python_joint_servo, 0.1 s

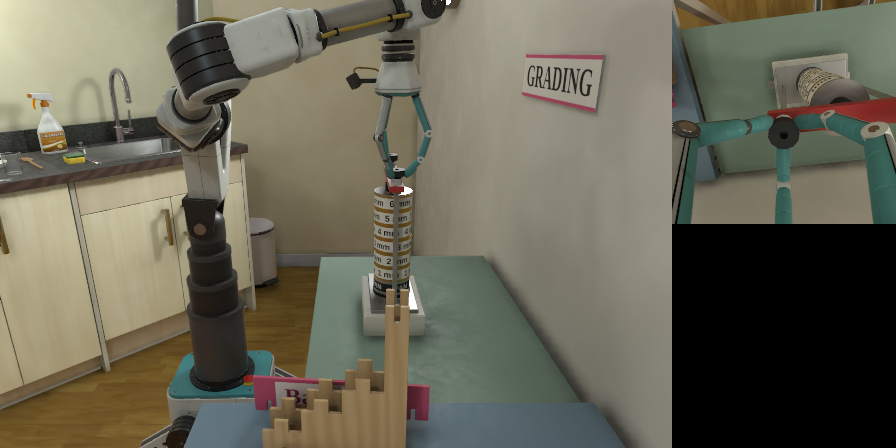R joints 143 66 -122 95 -71 101 154, 478 -367 351, 0 0 -100, 63 78 0, 25, tips 0 -18 198, 16 9 198, -17 9 199. Torso joints 301. Base. Camera 355 -1303 569, 0 95 -33, 100 -1 -2
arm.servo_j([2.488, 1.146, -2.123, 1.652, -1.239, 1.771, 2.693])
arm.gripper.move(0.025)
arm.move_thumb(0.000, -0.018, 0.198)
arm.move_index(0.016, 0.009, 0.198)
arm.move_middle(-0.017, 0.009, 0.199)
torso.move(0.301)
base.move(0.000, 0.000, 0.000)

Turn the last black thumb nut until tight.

arm.servo_j([2.488, 1.144, -2.124, 1.648, -1.238, 1.771, 2.726])
arm.gripper.move(0.011)
arm.move_thumb(0.000, -0.017, 0.198)
arm.move_index(0.016, 0.009, 0.199)
arm.move_middle(-0.016, 0.009, 0.199)
